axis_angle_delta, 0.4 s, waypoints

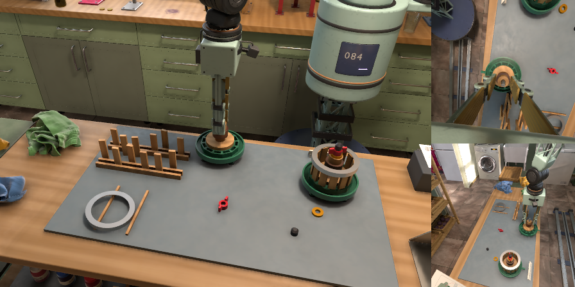R 569 -409 124, 0 0 -100, 100 0 0, 44. Camera 1368 -293 687, -77 -12 -62, -17 99 1

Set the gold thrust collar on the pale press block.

position: 0.0 0.0 1.4; rotation: -0.53 -0.84 -0.09 0.2
